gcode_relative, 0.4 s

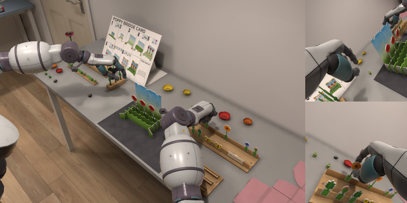R 948 67 73, 46 5 -89, 88 8 46, 0, tips 24 60 149, 30 96 155, 9 55 93. L 721 492 150, 35 -13 -93, -86 33 -38, 0, tips 24 -60 149, 30 -96 155, 8 -54 93. Base. Camera 322 -577 922, 37 67 -64, 85 -52 -4

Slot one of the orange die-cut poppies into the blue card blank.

T1 G91 G1 X-1.8 Y0.1 Z-1.6 A0.0 B0.0 C0.0 S0.5
T1 M100 (thumb) 0.9 5.6 -3.0
T1 M100 (index) 0.0 -1.6 0.1
